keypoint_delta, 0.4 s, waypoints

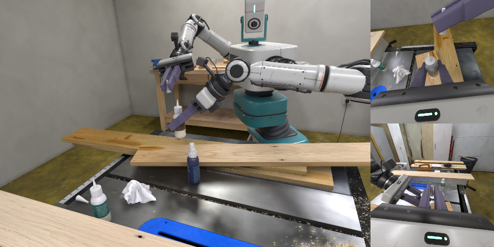R -71 166 747, -20 30 -93, -95 17 26, 12. L -55 281 711, -73 64 24, 31 0 95, 35. Camera 424, -3 37 93, 100 8 0

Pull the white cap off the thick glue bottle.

R521586574487506505509500499 L621500431476502400511502464
